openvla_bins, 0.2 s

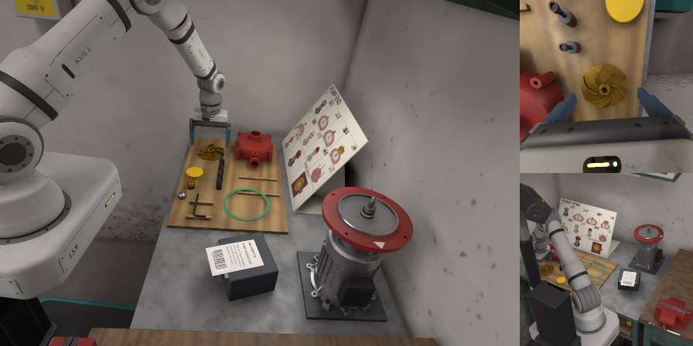R -177 -110 1122, -11 80 58, -99 -6 -11, 110. Base. Camera 637, 11 -81 -58

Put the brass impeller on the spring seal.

128 131 130 128 128 128 255 128 128 128
